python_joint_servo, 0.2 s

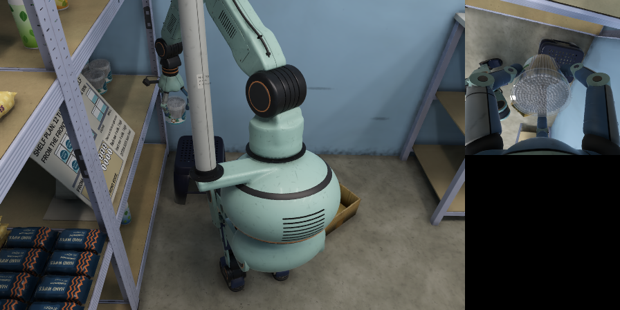R joints -23 38 99 -6 30 64, 461 214 535, -2 4 -100, 80 -59 -4, 79, tips 0 -44 146, 36 20 146, -50 28 146. Torso joints 22. Base. Camera -793 362 1393, 71 -23 -66, -29 -96 2
arm.servo_j([-0.399, 0.668, 1.727, -0.102, 0.524, 1.112])
arm.gripper.move(0.079)
arm.move_thumb(0.000, -0.044, 0.146)
arm.move_index(0.036, 0.020, 0.146)
arm.move_middle(-0.050, 0.028, 0.146)
torso.move(0.022)
base.move(0.000, 0.000, 0.000)

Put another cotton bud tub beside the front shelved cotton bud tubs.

arm.servo_j([-0.509, 0.675, 1.616, -0.163, 0.637, 1.180])
arm.gripper.move(0.064)
arm.move_thumb(0.000, -0.036, 0.145)
arm.move_index(0.019, 0.014, 0.142)
arm.move_middle(-0.032, 0.020, 0.145)
